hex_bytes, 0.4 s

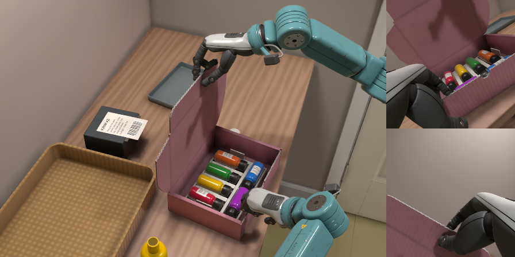R 30 665 849, -44 89 -15, -84 -34 43, 0, tips 15 37 125, 16 58 126, 6 43 74. L 158 904 662, -8 95 31, 87 21 -44, 25, tips 15 -19 124, 16 -74 125, 6 -44 74. Base. Camera 960, 1 69 72, 100 -1 0

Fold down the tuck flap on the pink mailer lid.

80574B7DA660809773FE98078547EA8117AF7ED8018007F0800800800800800800BE5800800800800800800800800800800800800
